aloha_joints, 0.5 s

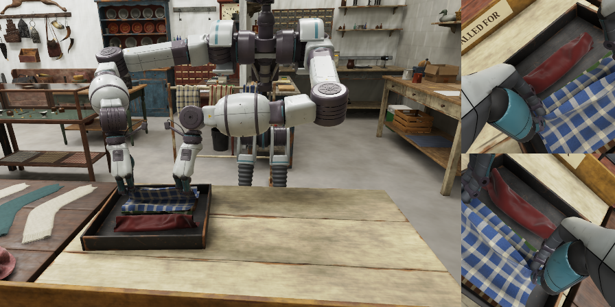R joints 77 79 -85 106 76 -53 16, 549 -471 889, -34 -4 -94, 91 24 -34, 0, tips 22 50 152, 30 68 154, 6 66 152. L joints 86 4 -95 94 53 -83 92, 547 -263 896, -33 -3 -94, -94 4 33, 0, tips 22 -50 151, 30 -68 154, 6 -66 152. Torso joints 533. Base. Camera 1499 11 1402, -93 -11 -36, -11 99 -2
[1.497, 0.071, -1.649, 1.633, 0.926, -1.452, 1.599, 0.00, 0.022, -0.050, 0.151, 0.030, -0.068, 0.154, 0.006, -0.066, 0.152, 1.348, 1.385, -1.486, 1.850, 1.329, -0.927, 0.286, 0.00, 0.022, 0.050, 0.152, 0.030, 0.068, 0.154, 0.006, 0.066, 0.152, 0.533, 0.000, 0.000, 0.000]

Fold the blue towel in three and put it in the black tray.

[1.486, 0.070, -1.633, 1.578, 0.972, -1.429, 1.544, 0.00, 0.023, -0.067, 0.144, 0.029, -0.055, 0.149, 0.006, -0.064, 0.151, 1.397, 1.338, -1.531, 1.786, 1.378, -0.978, 0.255, 0.00, 0.024, 0.068, 0.145, 0.029, 0.054, 0.148, 0.006, 0.063, 0.151, 0.533, 0.000, 0.000, 0.000]
